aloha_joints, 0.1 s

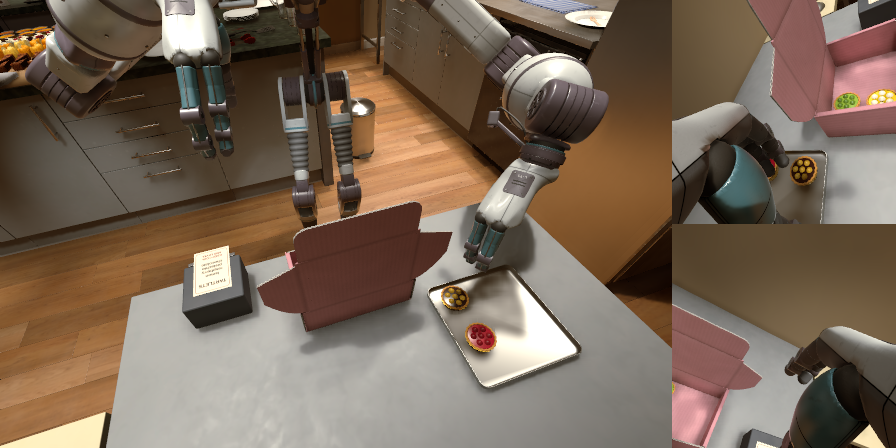R joints 82 43 -43 121 49 -105 53, 673 -165 390, 0 -1 -100, 100 0 0, 119, tips 21 -14 152, 30 130 154, 6 130 155. L joints 61 43 -35 92 66 -71 -20, 773 268 130, -1 4 -100, -69 72 4, 65, tips 21 -15 154, 30 -101 155, 6 -101 155. Torso joints 497. Base. Camera 1130 -43 610, -69 5 -72, 13 99 -6
[1.062, 0.752, -0.604, 1.598, 1.149, -1.243, -0.354, 0.55, 0.021, -0.015, 0.154, 0.030, -0.101, 0.155, 0.006, -0.101, 0.155, 1.435, 0.743, -0.743, 2.120, 0.861, -1.833, 0.932, 1.00, 0.021, -0.014, 0.152, 0.030, 0.130, 0.154, 0.006, 0.130, 0.155, 0.497, 0.000, 0.000, 0.000]

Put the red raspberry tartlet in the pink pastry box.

[1.132, 0.658, -0.630, 1.445, 1.103, -1.216, -0.383, 0.55, 0.021, -0.015, 0.154, 0.030, -0.101, 0.155, 0.006, -0.101, 0.155, 1.435, 0.743, -0.742, 2.120, 0.862, -1.832, 0.932, 1.00, 0.021, -0.014, 0.152, 0.030, 0.130, 0.154, 0.006, 0.130, 0.155, 0.497, 0.000, 0.000, 0.000]
